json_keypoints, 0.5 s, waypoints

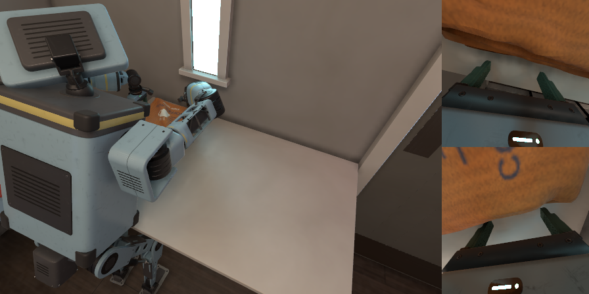R 609 -98 38, 0 1 -100, 100 3 0, 100. L 597 242 37, 0 -1 -100, -100 -2 1, 99. Base. Camera -310 -578 887, 68 23 -70, 37 -93 5
{"right": {"points": [608.9, -99.4, 158.4, 548.4, -99.7, 38.6, 668.8, -96.7, 38.3]}, "left": {"points": [597.9, 243.2, 156.9, 537.8, 240.8, 37.2, 656.8, 243.0, 36.6]}, "base": [0.0, 0.0, 0.000]}

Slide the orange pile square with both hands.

{"right": {"points": [609.1, -96.6, 156.2, 548.6, -96.9, 36.3, 669.0, -93.9, 36.1]}, "left": {"points": [598.0, 241.3, 155.6, 538.0, 238.9, 35.8, 657.0, 241.1, 35.3]}, "base": [0.1, 0.0, 0.000]}
